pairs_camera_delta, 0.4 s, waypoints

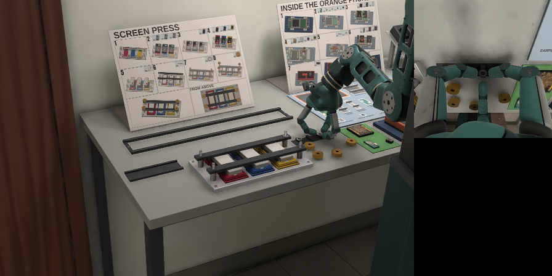R 327 -7 1585, 0 89 47, 100 3 -6, 24, tips 0 -20 137, 18 10 137, -17 10 137. Base. Camera 1596, 1 -89 -46

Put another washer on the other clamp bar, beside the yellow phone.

position x=+0 y=+4 z=+2 rotation rx=+0.1 ry=+0.0 rz=+0.0 grip=-6 thumb thumb_x=+0 thumb_y=+5 thumb_z=+0 index index_x=-5 index_y=-3 index_z=+0 middle middle_x=+4 middle_y=-3 middle_z=+0 | base forward=+0 left=+0 turn_left=+0.0
